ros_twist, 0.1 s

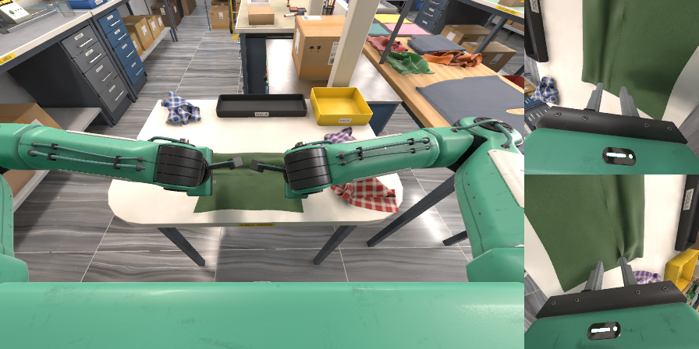R 459 -78 48, 56 0 -83, 83 1 56, 32. L 463 144 52, 56 -1 -83, -83 0 -56, 32. Base. Head 0 52. Camera 130 0 483, 61 0 -79, 0 -100 0

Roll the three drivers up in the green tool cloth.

right_twist: {linear: {x: -0.059, y: -0.002, z: -0.005}, angular: {x: 0.00, y: 0.55, z: 0.00}}
right_gripper: {position: 0.032}
left_twist: {linear: {x: -0.059, y: 0.004, z: -0.003}, angular: {x: 0.00, y: 0.56, z: 0.00}}
left_gripper: {position: 0.032}
cmd_vel: {linear: {x: 0.000, y: 0.000}, angular: {z: 0.00}}
head: {pan: 0.00, tilt: 0.00}
